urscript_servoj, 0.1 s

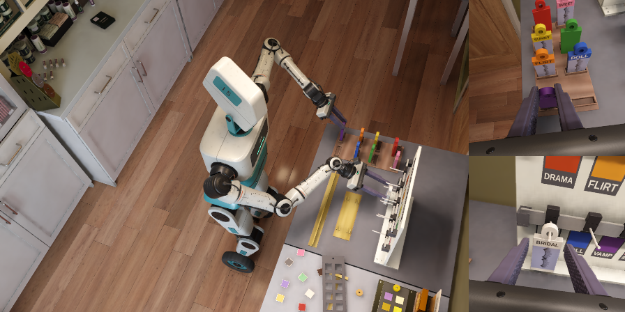R joints 47 -12 -59 63 -24 -66 68, 679 83 128, 91 -2 -42, -2 -100 1, 63. L joints 98 100 -115 136 47 -50 48, 424 388 136, 63 0 -77, -2 -100 -2, 27. Torso joints 384. Base. Camera 590 -928 1897, -29 47 -83, 93 35 -13
servoj([0.8269, -0.2076, -1.0352, 1.0946, -0.4181, -1.1598, 1.1843]) # right
rq_move(130) # right
servoj([1.7156, 1.7519, -2.0028, 2.3702, 0.8248, -0.8801, 0.8463]) # left
rq_move(201) # left
set_torso([0.384])
set_base([0.000, 0.000, 0.0000])

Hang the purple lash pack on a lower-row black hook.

servoj([0.7658, -0.1587, -1.0459, 1.3042, -0.4191, -1.2745, 1.1243]) # right
rq_move(116) # right
servoj([1.7385, 1.7531, -1.9303, 2.3889, 0.9280, -0.9329, 0.7801]) # left
rq_move(206) # left
set_base([0.000, 0.000, 0.0001])
